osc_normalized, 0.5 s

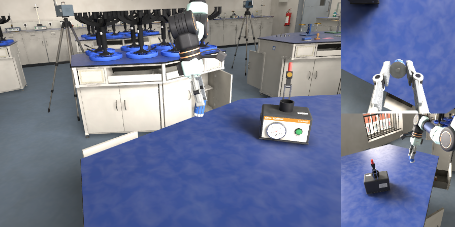R 452 -82 336, 12 22 -97, 92 -39 3, 32. Base. Camera 1201 -230 608, -92 6 -39, 8 100 -4

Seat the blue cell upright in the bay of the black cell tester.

[0.099, 0.449, 0.104, 0.004, 0.065, 0.566, 0.61, 0.000, 0.000, 0.000]
